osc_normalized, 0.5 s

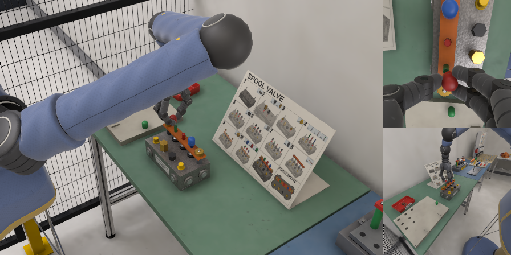R 630 -158 153, 1 1 -100, -99 12 0, 12, tips 0 -17 176, 15 16 177, -15 18 178. Base. Camera -191 -1191 1174, 51 59 -63, 75 -66 0

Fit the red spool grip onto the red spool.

[-0.003, -0.304, -0.067, 0.000, 0.000, 0.000, 1.00, 0.000, 0.000, 0.000, 0.000, 0.000, 0.000, 0.000, 0.000, 0.000, 0.000, 0.000, 0.001]
